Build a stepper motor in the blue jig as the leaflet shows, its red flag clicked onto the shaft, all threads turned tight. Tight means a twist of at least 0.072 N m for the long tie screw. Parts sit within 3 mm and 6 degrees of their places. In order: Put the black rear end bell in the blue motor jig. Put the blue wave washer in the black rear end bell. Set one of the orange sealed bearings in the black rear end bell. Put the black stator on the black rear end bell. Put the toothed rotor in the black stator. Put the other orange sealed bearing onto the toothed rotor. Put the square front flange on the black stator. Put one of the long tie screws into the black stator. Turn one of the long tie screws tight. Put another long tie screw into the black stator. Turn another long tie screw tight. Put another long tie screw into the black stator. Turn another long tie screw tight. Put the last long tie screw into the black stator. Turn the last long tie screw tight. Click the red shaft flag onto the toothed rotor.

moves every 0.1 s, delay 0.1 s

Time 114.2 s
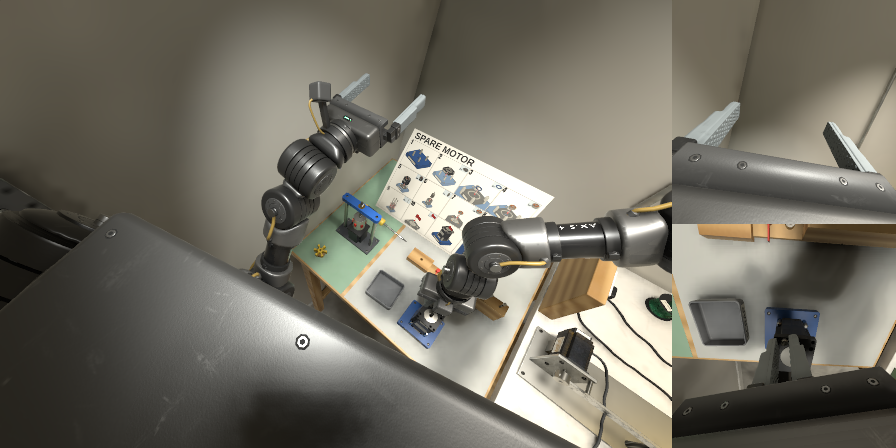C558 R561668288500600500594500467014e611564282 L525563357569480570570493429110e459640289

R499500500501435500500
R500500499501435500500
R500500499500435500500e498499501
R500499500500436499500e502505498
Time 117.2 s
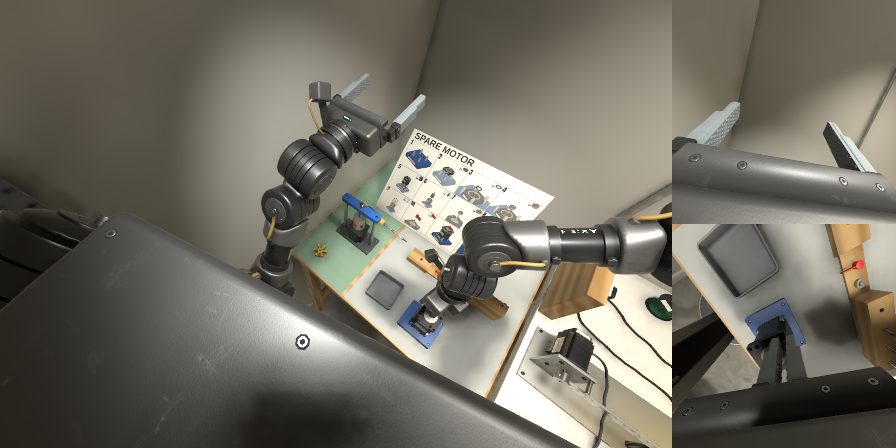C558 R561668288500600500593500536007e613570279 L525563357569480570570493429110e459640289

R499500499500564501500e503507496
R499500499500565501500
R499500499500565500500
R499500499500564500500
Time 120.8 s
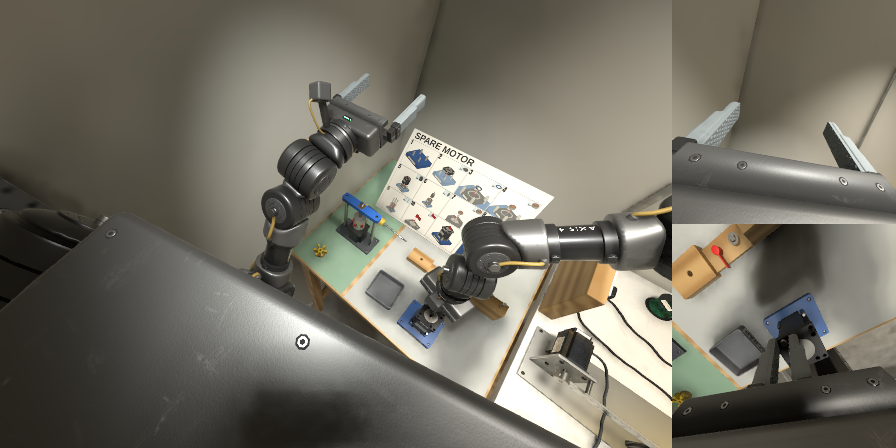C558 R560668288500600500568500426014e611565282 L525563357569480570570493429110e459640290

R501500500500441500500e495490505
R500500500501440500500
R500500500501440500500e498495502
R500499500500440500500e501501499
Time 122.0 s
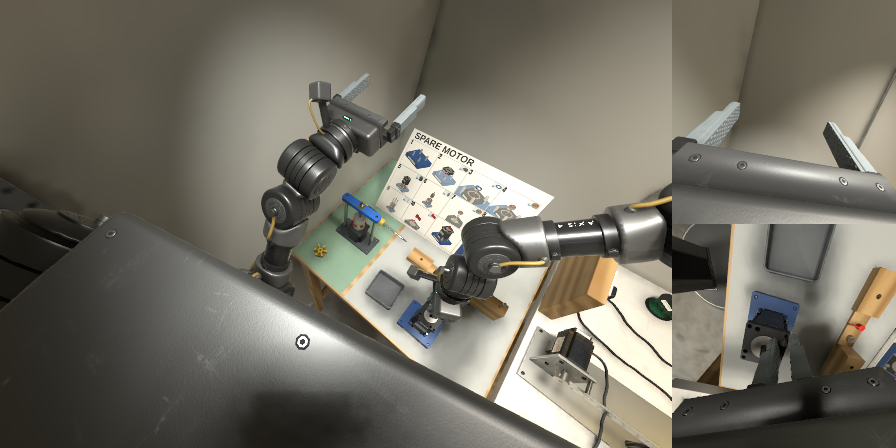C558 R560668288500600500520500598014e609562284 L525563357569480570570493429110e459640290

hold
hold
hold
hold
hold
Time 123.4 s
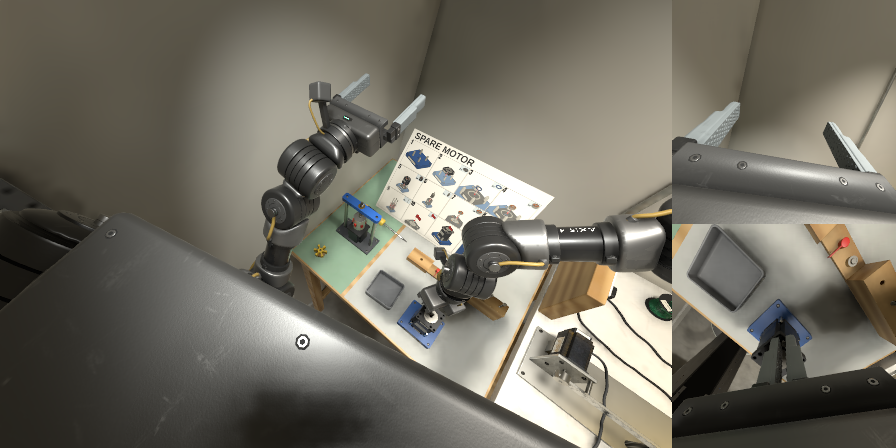C558 R561669288500600500598500522007e612567281 L525563357569480570570493429110e459640289

R499500499500556500500
R499500499500553500500
R499499499500537500500
R499499500500519500500
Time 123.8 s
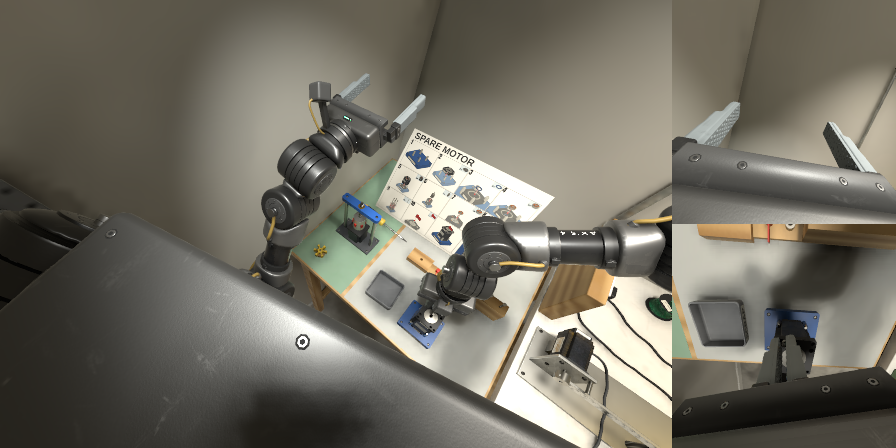C558 R561669288500600500584500446007e613570279 L525563357569480570570493429110e459640289

R499499500500508500500
R499499500500505500500
R499499500500505500500
R499499500500506501500
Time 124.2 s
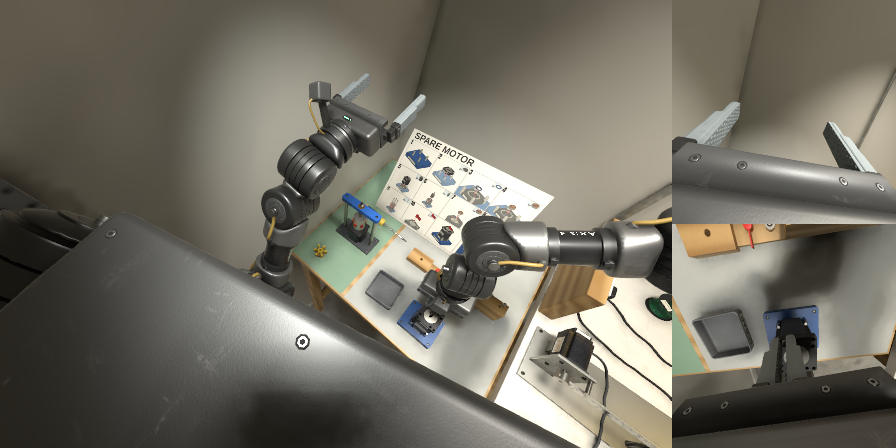C558 R561669288500600500580500439007e613571279 L525563357569480570570493429110e459640289

R499499500501510501500
R499499500501514500500
R499499500501516500500
R499500500500515500500
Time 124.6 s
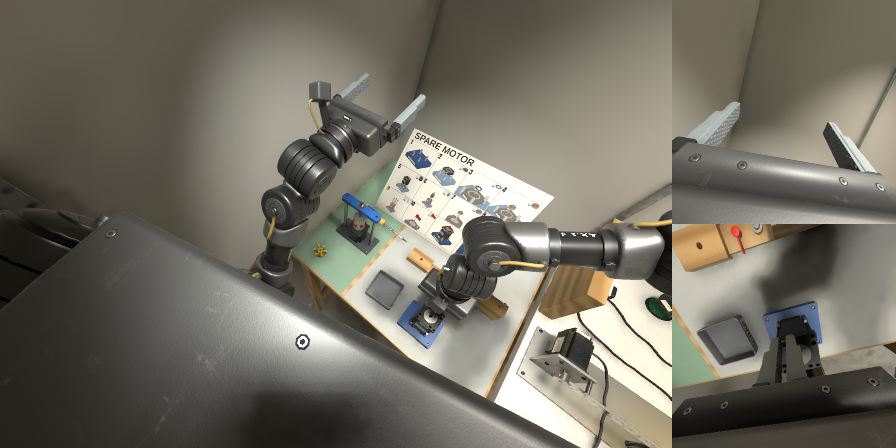C558 R561669288500600500569500428007e613571279 L525563357569480570570493429110e459640289

R499500500500512500500
R499499500500508500500
R499499500501506500500
R499499500501505500500
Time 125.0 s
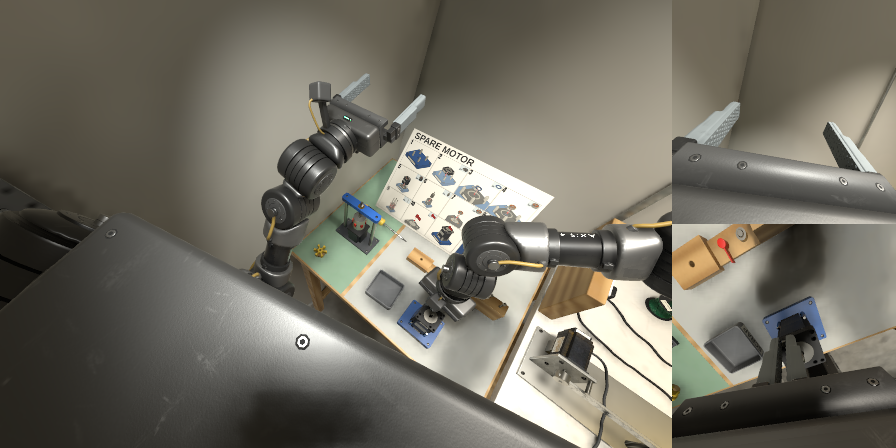C558 R561669288500600500558500418007e614572278 L525563357569480570570493429110e459640289

R499499500500505500500
R499499500500506501500
R499499500500510501500
R499499500501514500500e500500500
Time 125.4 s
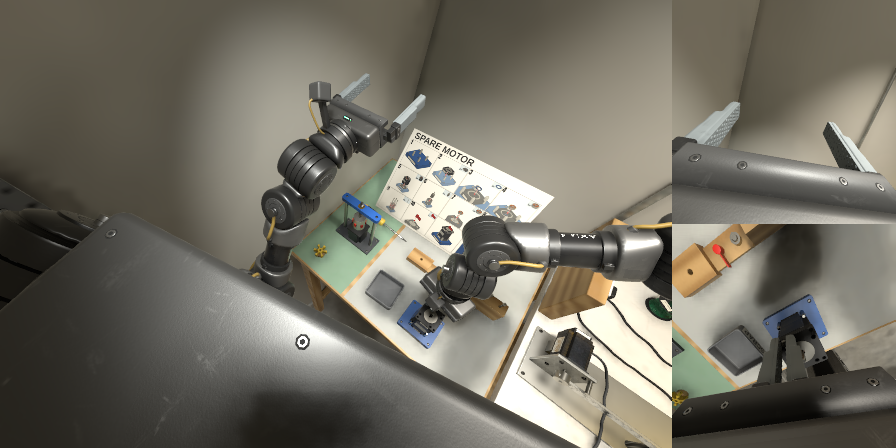C558 R561669288500600500549500413007e614573278 L525563357569480570570493429110e459640289

R499499500501516500500
R499500500500516500500
R499500500500512500500
R500500500500500500500
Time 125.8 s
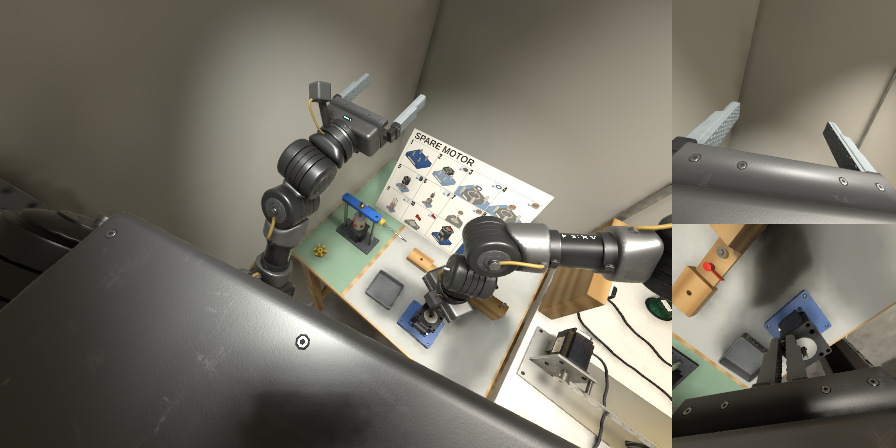C558 R561669288500600500531500405007e614573278 L525563357569480570570493429110e459640290

hold
hold
hold
hold
R500500500500502500500
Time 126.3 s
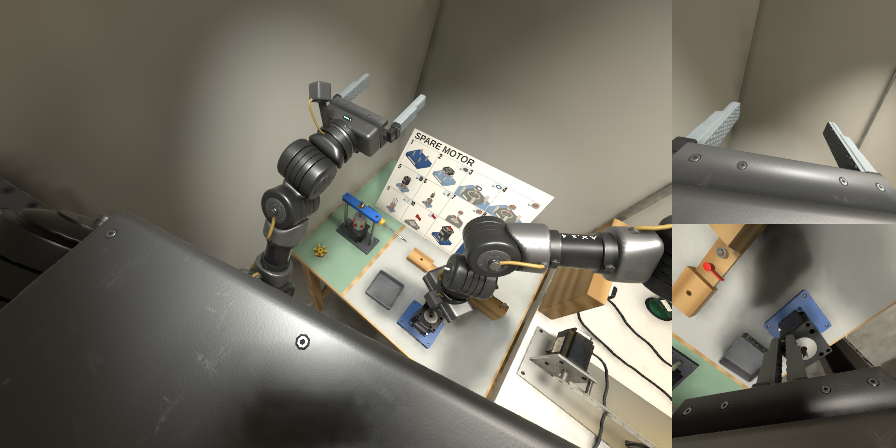C558 R561669288500600500534500406007e614573278 L525563357569480570570493429110e459640290

R500500500500511500500
R500500500500520500500
R500500500500518500500
hold
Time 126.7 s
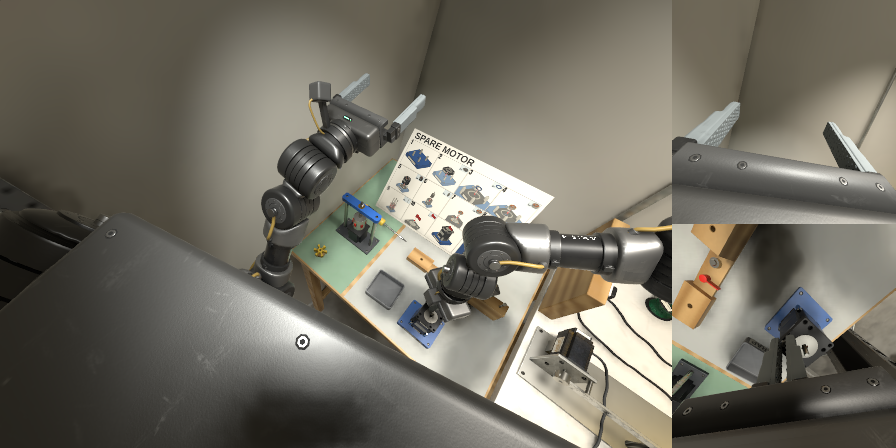C558 R561669288500600500516500401007e614574277 L525563357569480570570493429110e459640290

hold
hold
R499500500500513500500
R500500500500525500500
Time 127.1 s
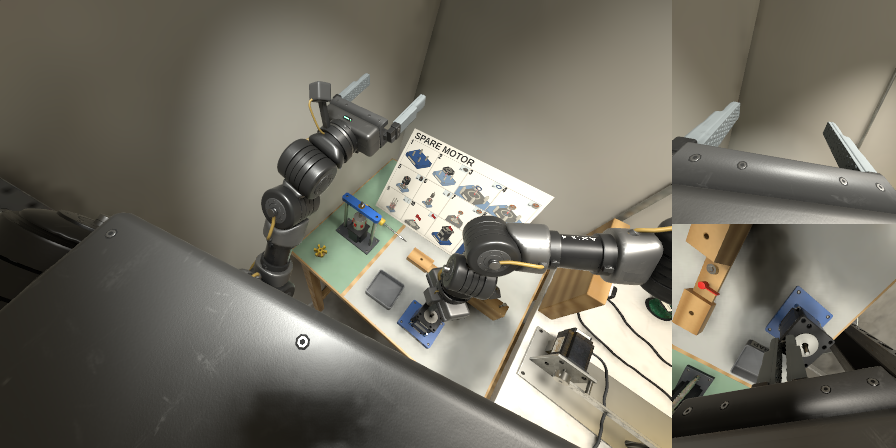C558 R561669288500600500509500400008e615574277 L525563357569480570570493429110e459640290

R500500500500532500500
R500500500500533500500e499496502
R499500500501533500500e498490505
R500500500500533500500
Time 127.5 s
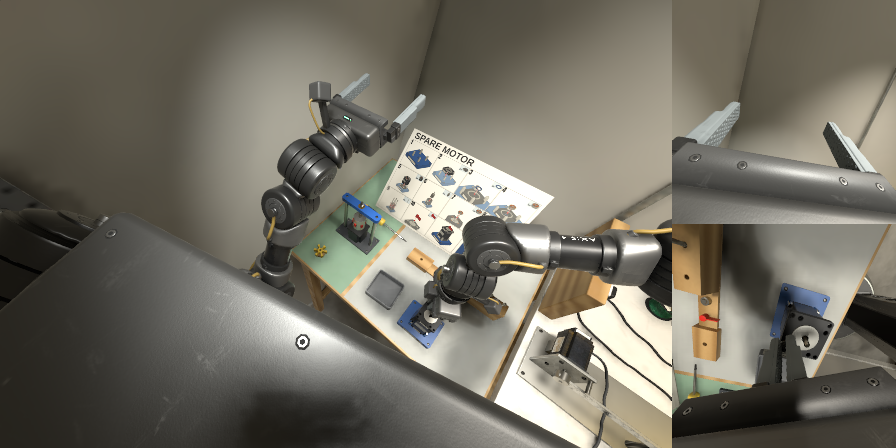C558 R561669288500600500465500406007e614574278 L525563357569479570570493429110e459640290

R499500500500533500500
R500500500500531500500
R500500500501520500500
R500500500500509500510
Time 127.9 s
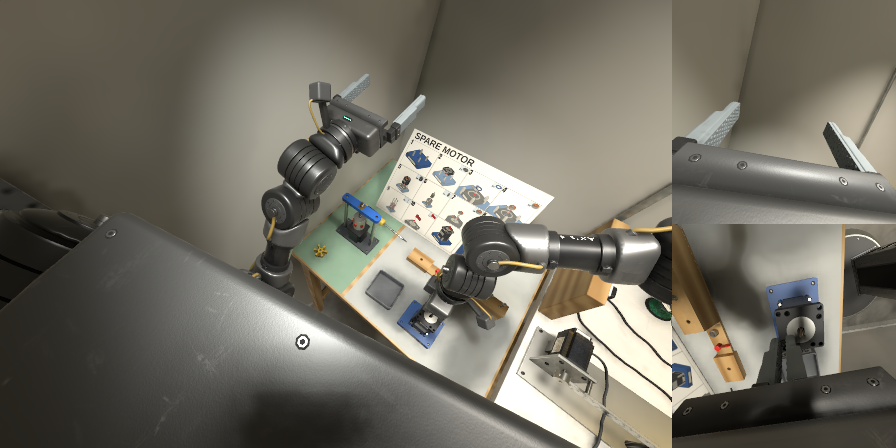C558 R561669288501600500433500426007e614575277 L525563357569480570570493429110e459640289

R500500500500502500500
hold
hold
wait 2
R500487500500499500500e500484505
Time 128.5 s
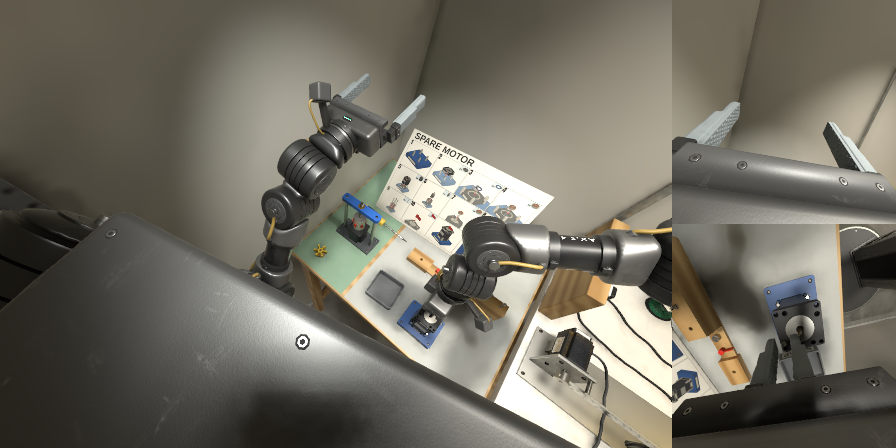C558 R561669288500600500430501428017e615575277 L525563357569480570570493429110e459640289

R501474501500495500500e500465510
R505471503500479500500e502461508
R510478503500461500500e507472500
R517486506500450500500e513481493
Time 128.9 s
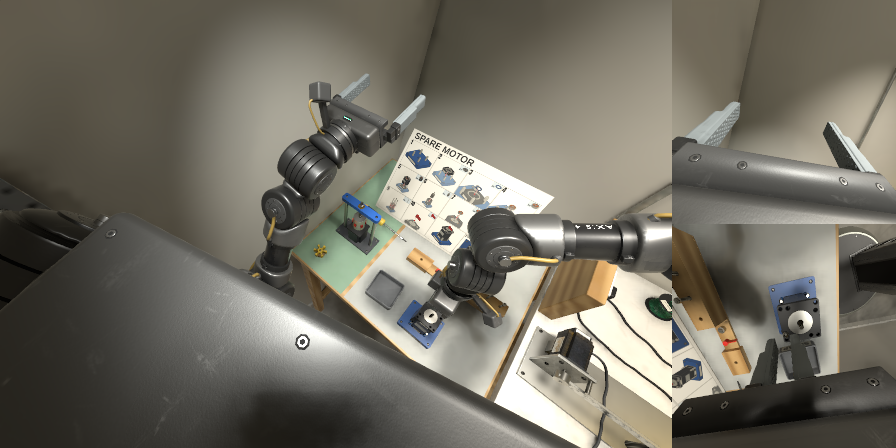C558 R562660289500600501445501417017e616562279 L525563357569479570570493429110e459640289

R522492508500448500500e515485490
R524497509500448500500e513487490
R524500509500447500500
R524501509500446500500
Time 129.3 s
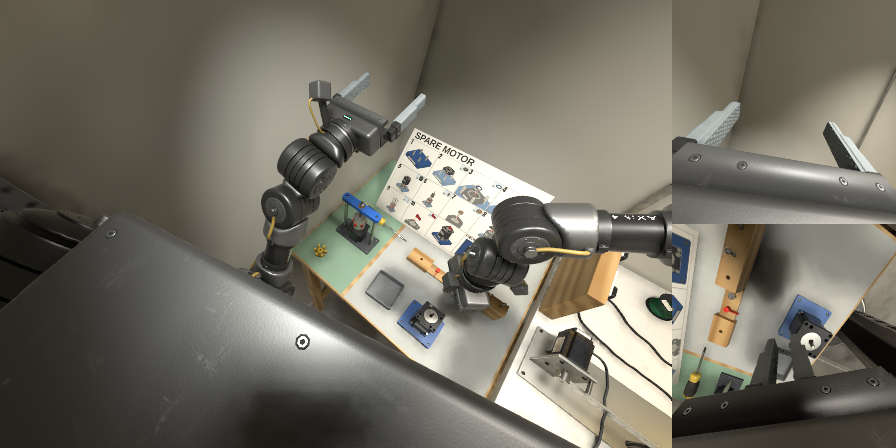C558 R569657291500600501504501400017e620558276 L525563357569480570570493429110e459640290

R523503509500447500500
R524504509500447500500e509492492
R524505509500447500500e507491494 Le501501502
R524504510501447500500e506491495 Le501501500
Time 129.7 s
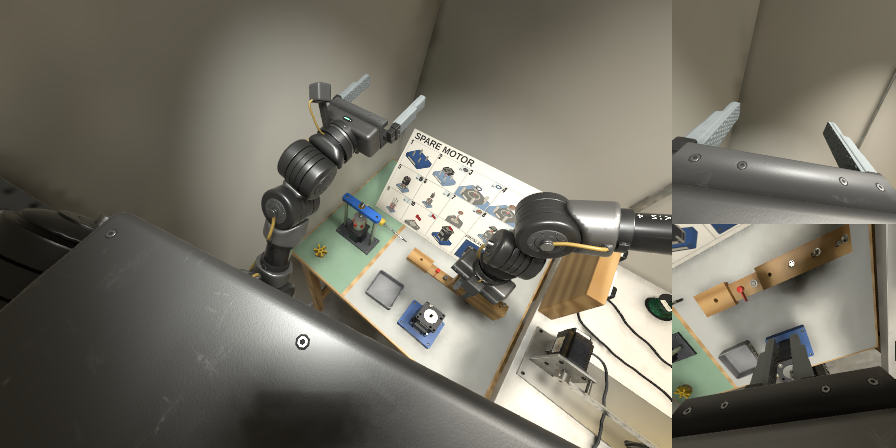C558 R580658296499600500576501435017e625554272 L525563357569480570570493429110e459640290

R523505509501447500500e506496493
R523506509500447500500e508504491
R523508508500447500500 Le499500500
R522510508501447500500e506509493
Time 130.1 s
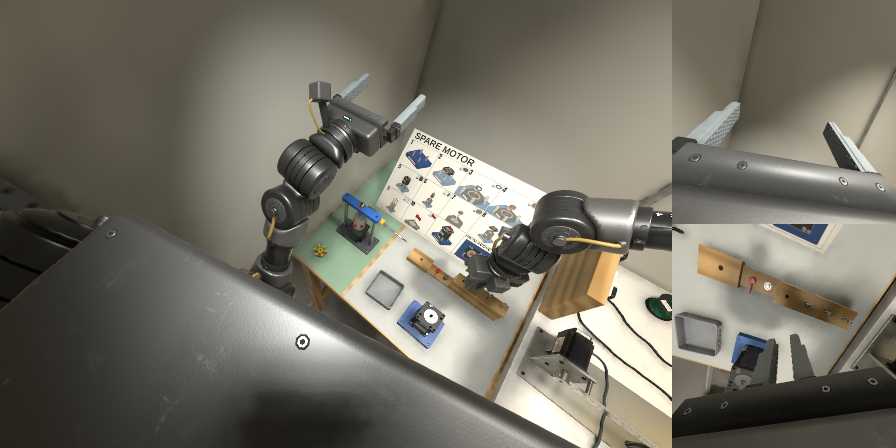C558 R588660299499600500600501493017e627554269 L525563357569480570570493429110e459640289

R521512507501447500500e505508494
R518513508501448500500e505513493
R516516506501451499500e502514496
R510517503500461499500
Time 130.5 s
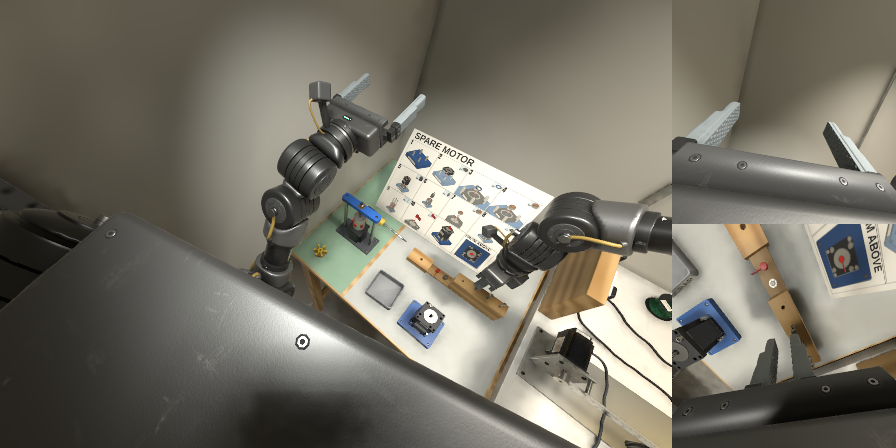C558 R596665302499600500579501561017e629557267 L525563357569480570570493429110e459640289

R504515502500473500500e497511502
R501509501500486500500e499508500
hold
hold
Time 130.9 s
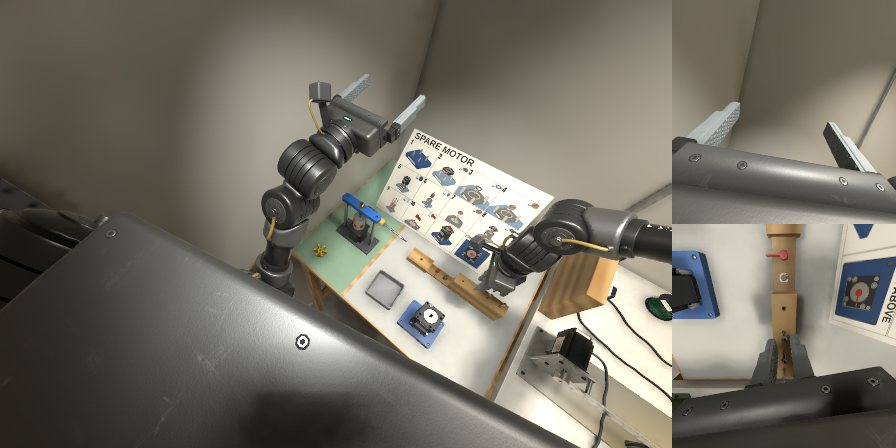C558 R599671303499600500549501587017e629562267 L525563357569480570570493429110e459640289

hold
R500505499
R500509499
R499510499
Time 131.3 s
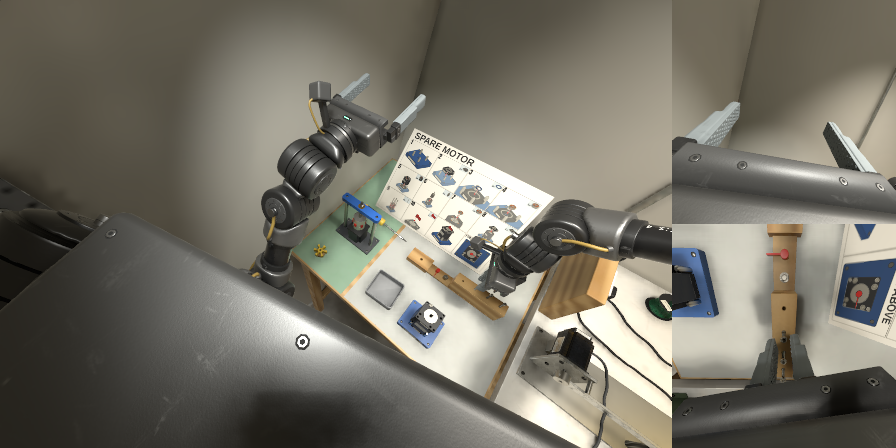C558 R599671303500600500548500588017e629562267 L525563357569479570570493429110e459640290

R499506500500500500482
hold
R500500500
hold
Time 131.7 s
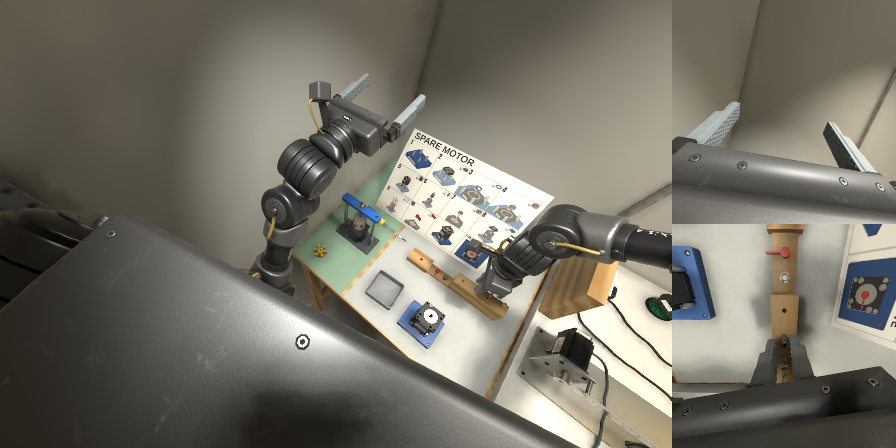C558 R599674303500600500548500588008e629564267 L525563357569480570570493429110e459640289

R500498500
R500491500
R500483500
R500478500
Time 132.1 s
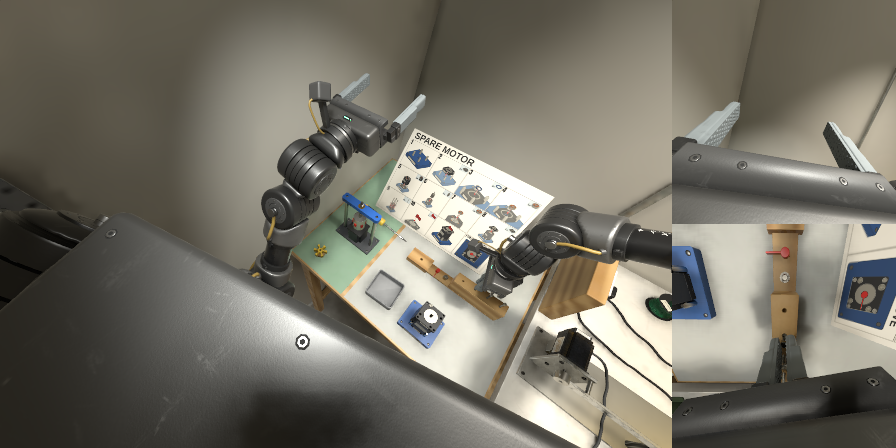C558 R599673303500600500548500588008e629563267 L525563357569480570570493429110e459640289

R500476499
R500475499
R500475500
R499477499500496500500
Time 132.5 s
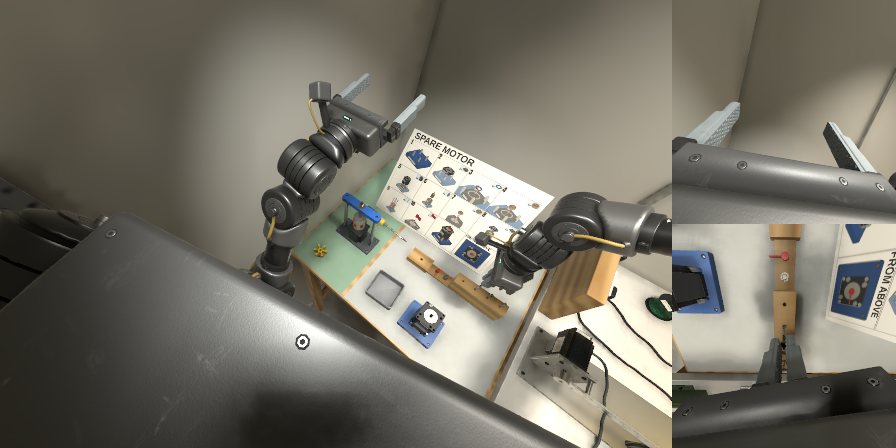C558 R599663302500600500548500588008e631557265 L525563357569479570570493429110e459640290

R496476498500490500500
R489475493500481500500
R482474488500474500500
R475476483500469500500
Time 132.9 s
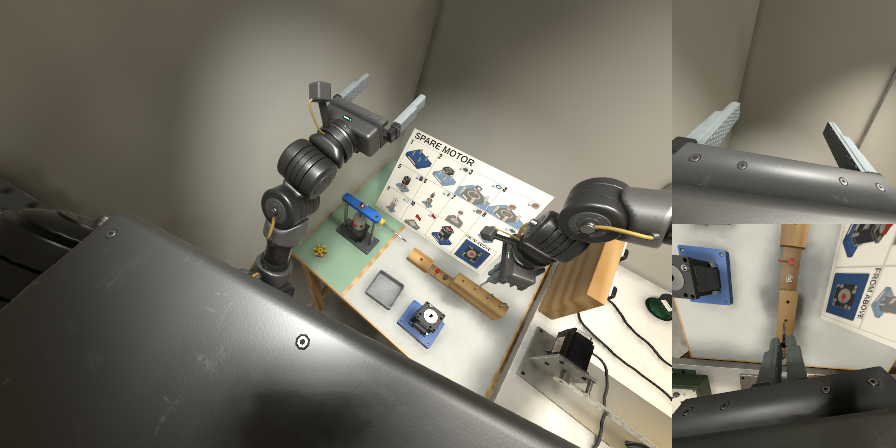C558 R597654301500600500537500593008e632549264 L525563357569480570570493429110e459640289

R471479481500467500500
R468482479499467500500e490482510
R467484478499467500500e485483514
R467486478500467500500
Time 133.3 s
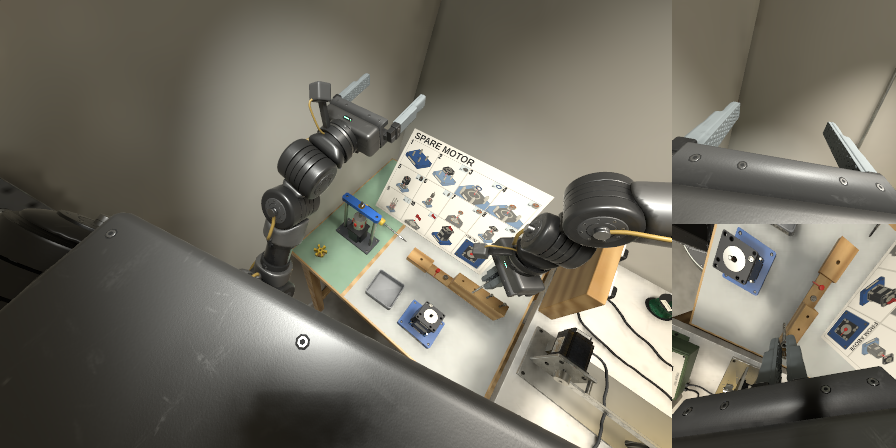C558 R587645294500600501493499600008e630542266 L525563357569479570570493429110e459640290

R468486478500467500500
R468487478500467500500
R467488478499467500500
R466491478499467500500
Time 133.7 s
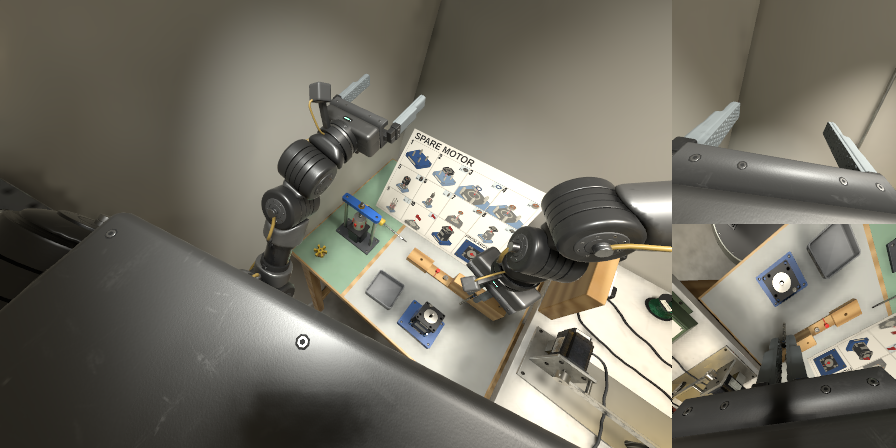C558 R572639285500600501444499583008e621537274 L525563357569480570570493429110e459640289

R467495478500467500500
R472508482500470500500e472509522
R479521486500475500500
R489529492499484500500
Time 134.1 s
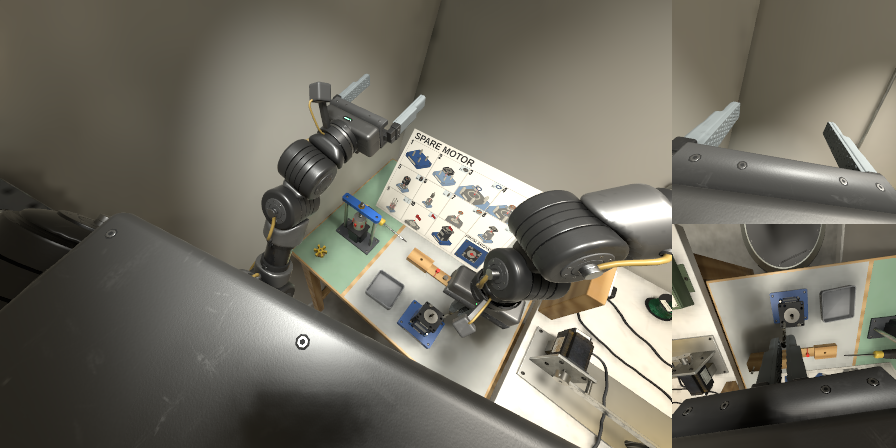C558 R560639277500600501414500551008e611540283 L525563357569479570570493429110e459640290

R496528497
R501519499500499500500
hold
hold
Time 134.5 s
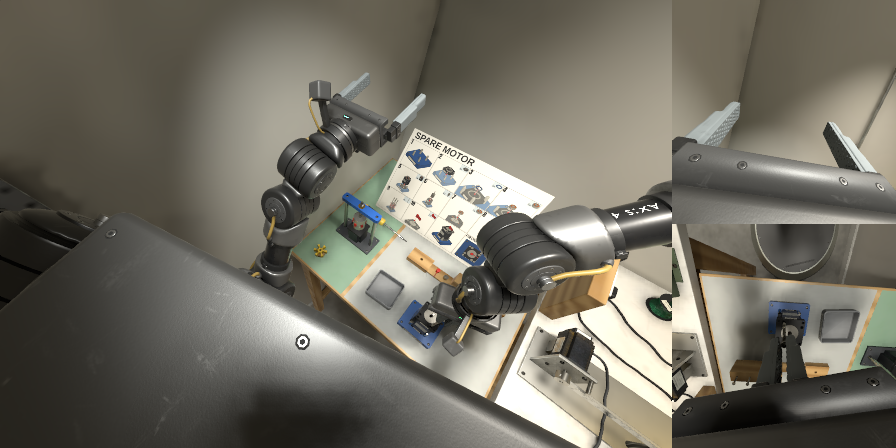C558 R558648275500600500410500543008e609548284 L525563357569480570570493429110e459640290

hold
hold
hold
hold
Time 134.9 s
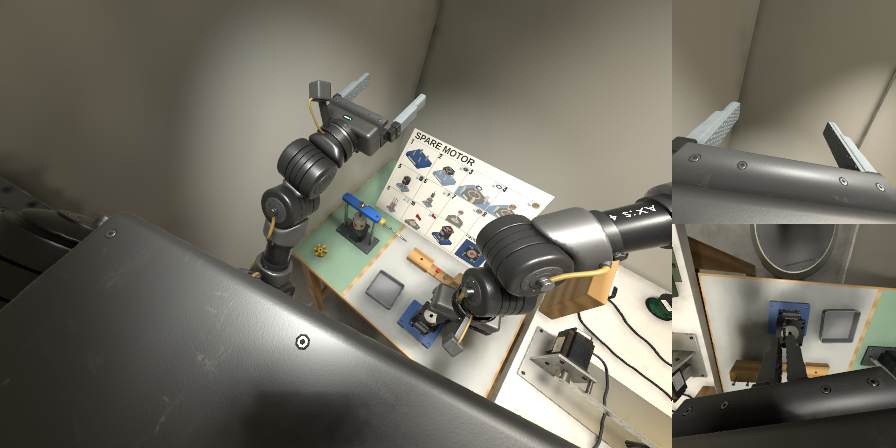C558 R558648275500600500410500543008e610548284 L525563357569480570570493429110e459640290

R500501499
R499501498
R499503498
R500505499
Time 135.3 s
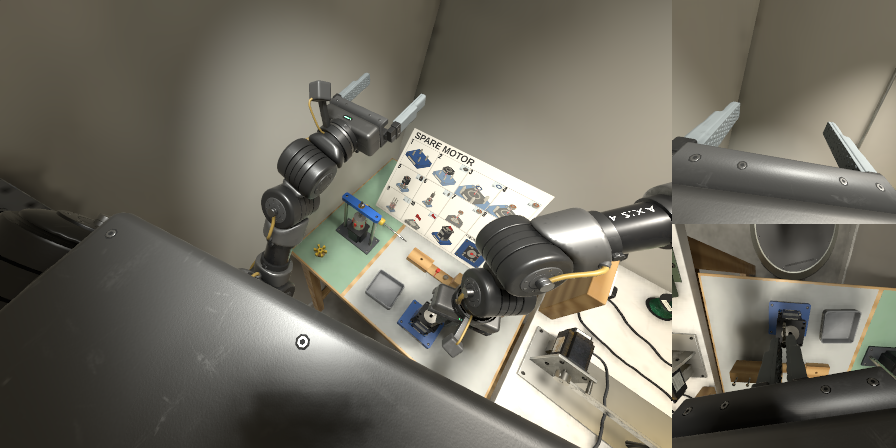C558 R558649275500600500410500543008e609548285 L525563357569480570570493429110e459640290

R500506500
R500506501
R500506501
R500506501
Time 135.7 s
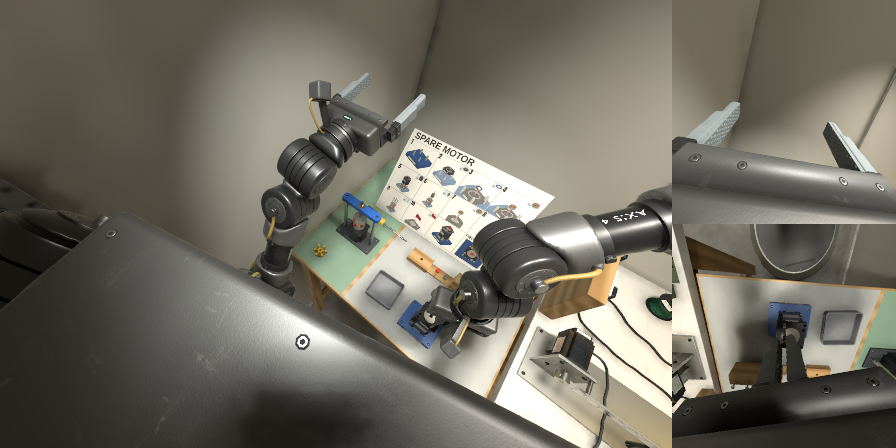C558 R558651275500600500410500543008e609550285 L525563357569480570570493429110e459640290

R500506500
R500506501
R500506501
R501506501
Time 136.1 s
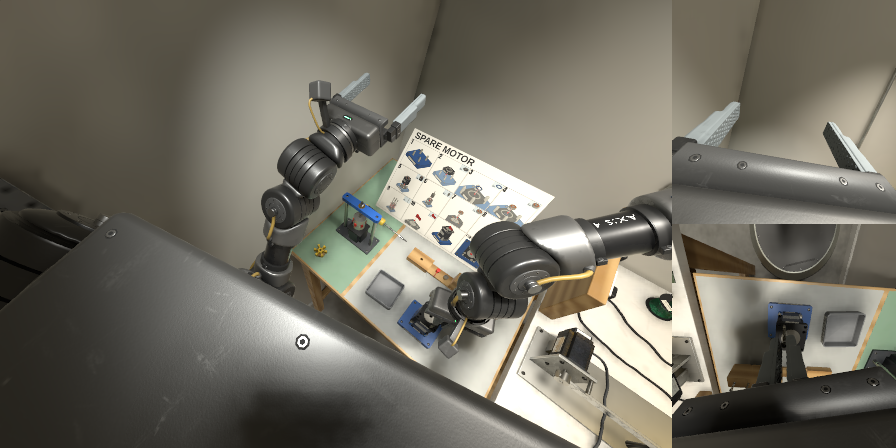C558 R558653275500600500410500543008e610553284 L525563357569480570570493429110e459640290

R500506500
R500506500
R500506500
R500506500
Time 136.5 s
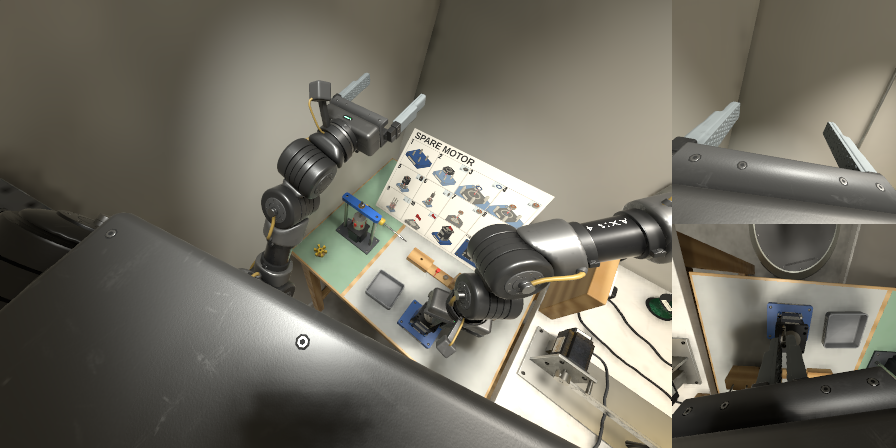C558 R558656275500600500410500543008e610556284 L525563357569480570570493429110e459640290

R500506500
R500506500
R500506500
R500506500
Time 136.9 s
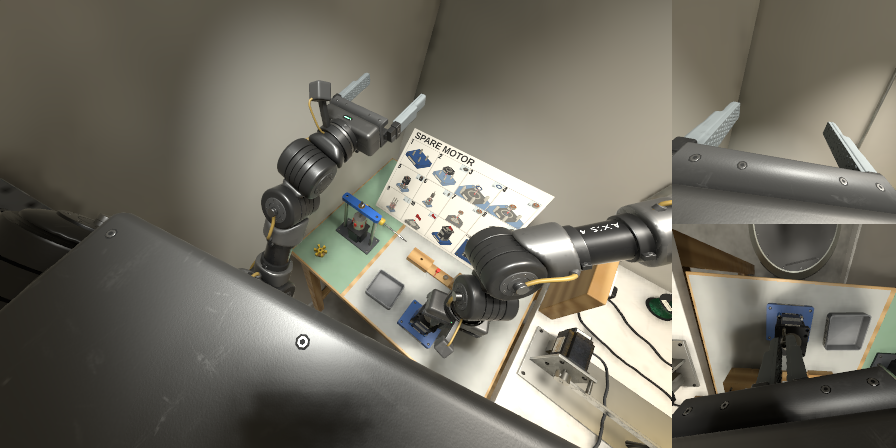C558 R558658275500600500410500543008e610558284 L525563357569480570570493429110e459640290

R500506500
R500506500
R500506500
R500507500
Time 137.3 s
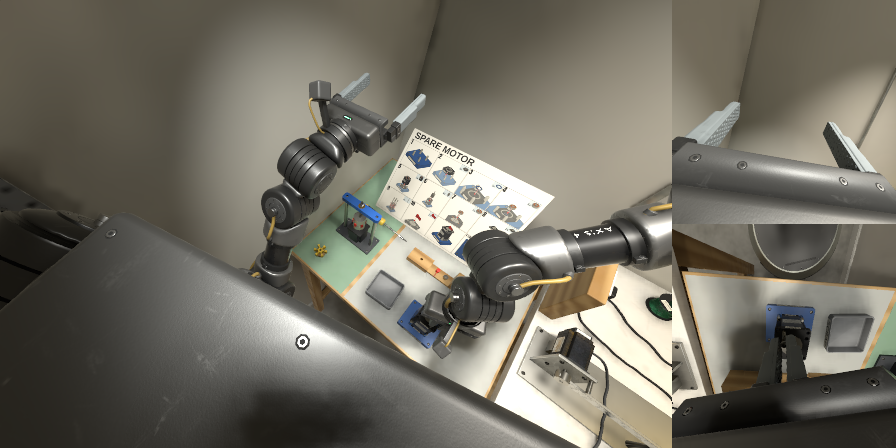C558 R558661275500600500410500543008e610561284 L525563357569480570570493429110e459640290

R500507500
R500506500
R500506501
R500506501
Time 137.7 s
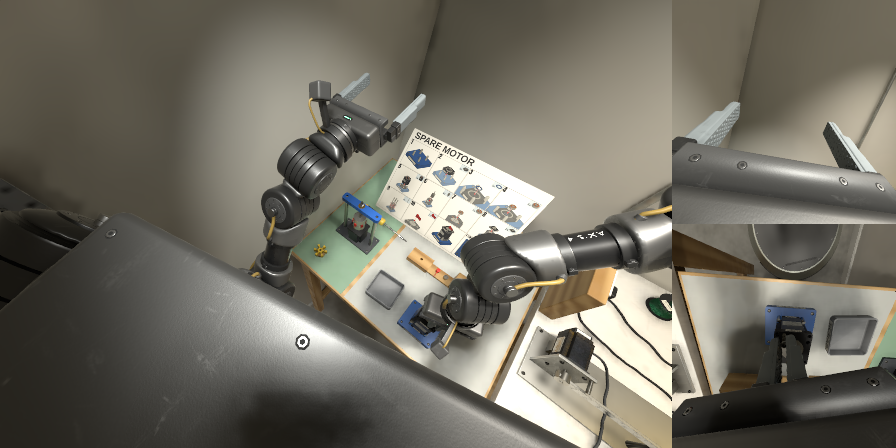C558 R558663275500600500410500543008e610563283 L525563357569480570570493429110e459640290

R500507501
R500498500
hold
hold
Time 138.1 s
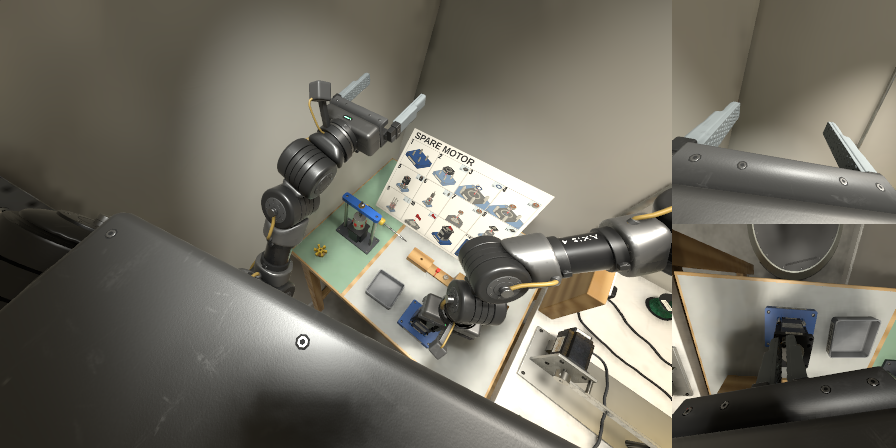C558 R558664275500600500410500543008e610563283 L525563357569480570570493429110e459640290

hold
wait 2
R500498501
R500496501
R500496501
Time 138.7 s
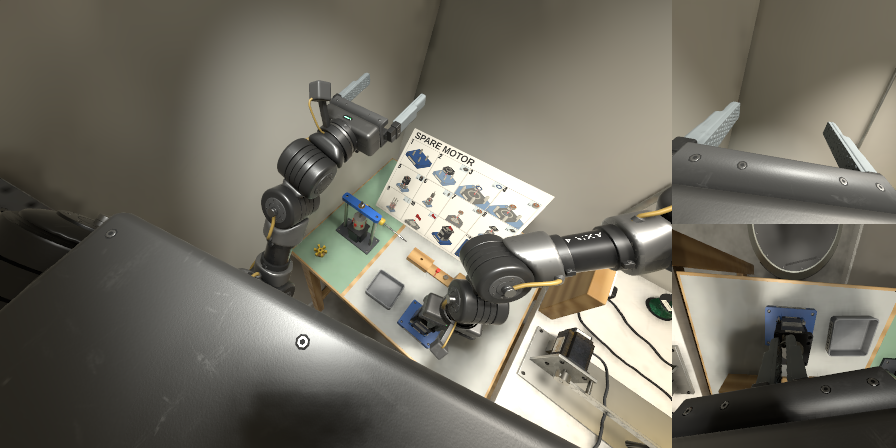C558 R558664275500600500410500543008e610563283 L525563357569480570570493429110e459640290

hold
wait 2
R500500500
R500500499
R500502498
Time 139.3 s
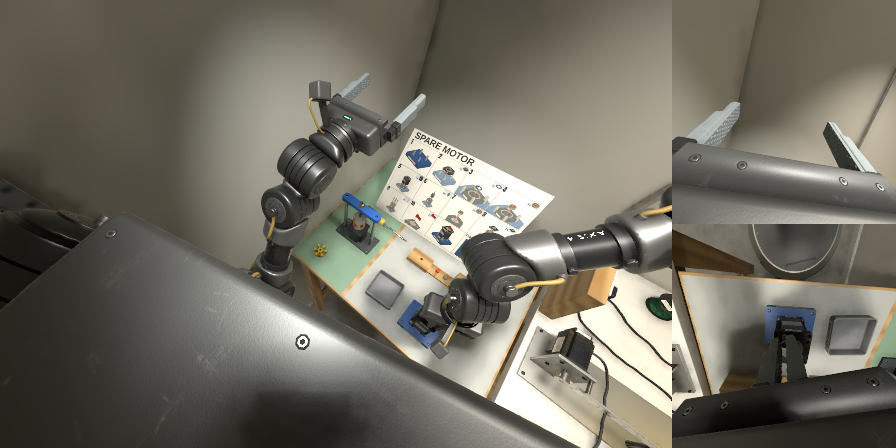C558 R558663275500600500410500543008e610562283 L525563357569480570570493429110e459640290

R500504498
R500505499
R500505499
R500505499
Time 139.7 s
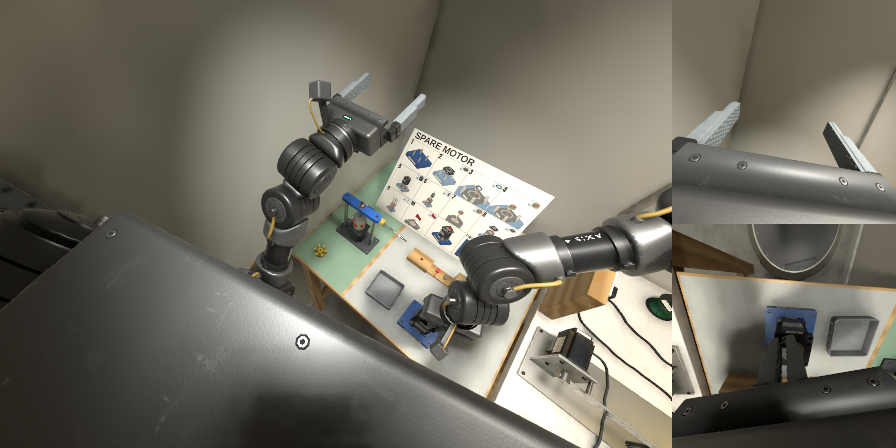C558 R558665275500600500410500543008e610564283 L525563357569480570570493429110e459640290

R500505500
R500505501
R500506501
R500506501
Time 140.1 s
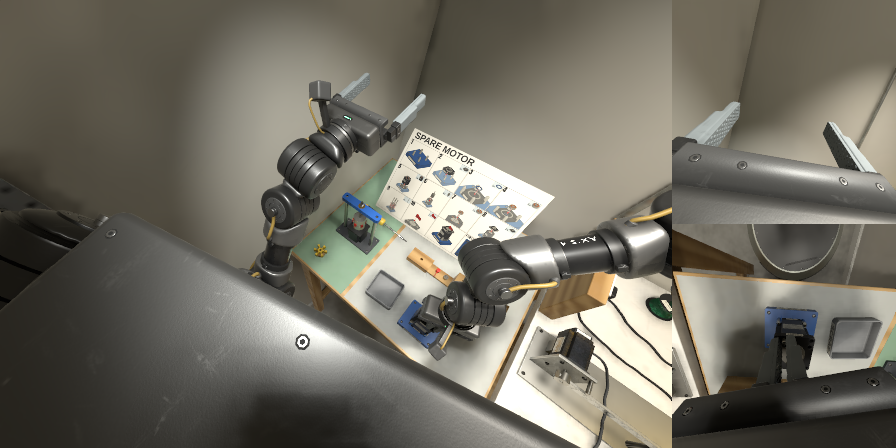C558 R558666275500600500410500543008e610566283 L525563357569480570570493429110e459640290

R500505500
R500504500
hold
R500500500
hold
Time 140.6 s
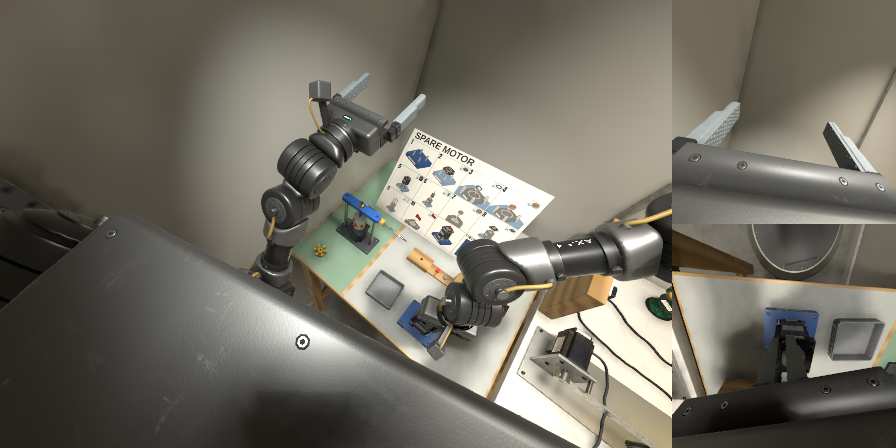C558 R558668275500600500410500543008e610567282 L525563357569479570570493429110e459640290

hold
hold
hold
hold
R500500501500525500500
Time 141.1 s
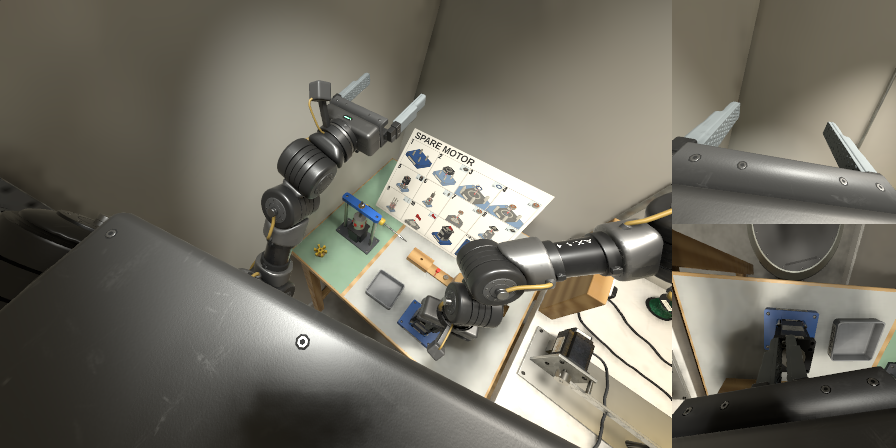C558 R558668275500600500410500543008e610567282 L525563357569480570570493429110e459640290

R500500501500549500500
R500500500500562500500
R500500500501563500500
R501500500501565500500e502503498
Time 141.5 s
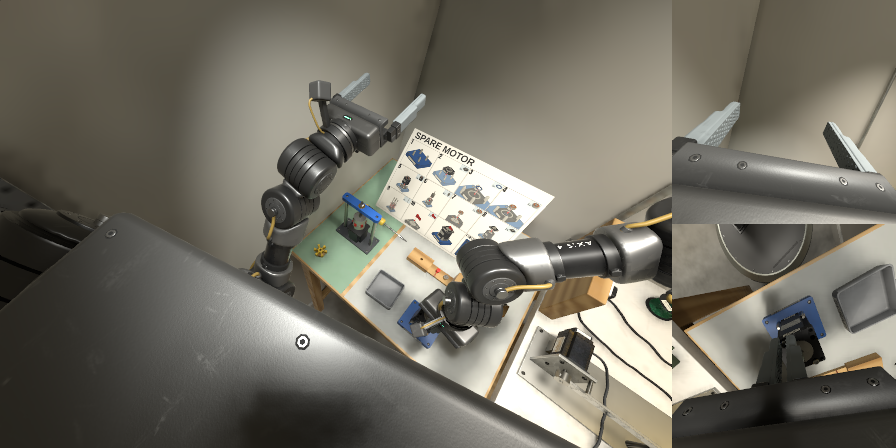C558 R558668275500600500453500588008e611569281 L525563357569480570570493429110e459640290

R501500500500565500500
R501500500500565500500
R500500499500565500500
R500500499500564500500e503504498
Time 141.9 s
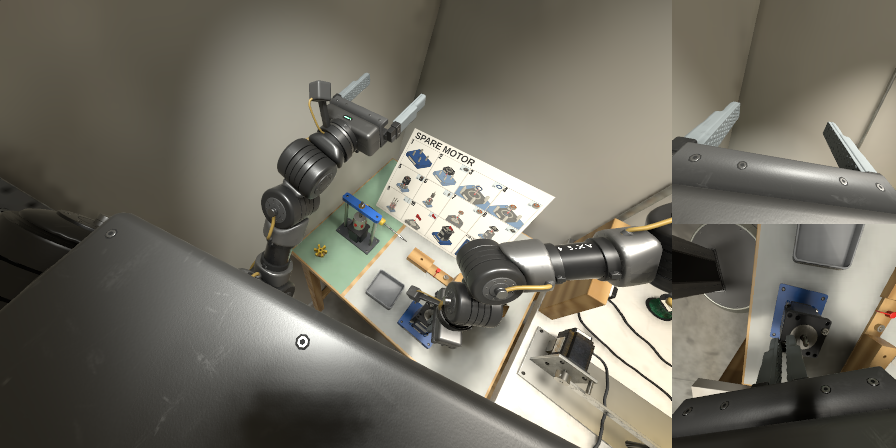C558 R558668275500600500539500592008e612571280 L525563357569480570570493429110e459640290

R500500499500564500500
R500500499500564500500
R500500498500564500500e503503498
R500500498500565501500
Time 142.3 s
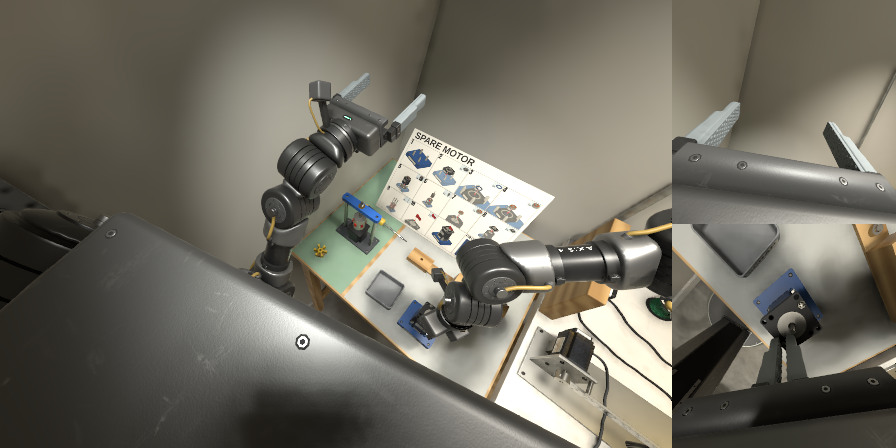C558 R558668275500600500596500528008e612573279 L525563357569480570570493429110e459640290

R499500498500565501500
R499500498500564500500
R499500498500564500500e501504499
R499500499500564501500
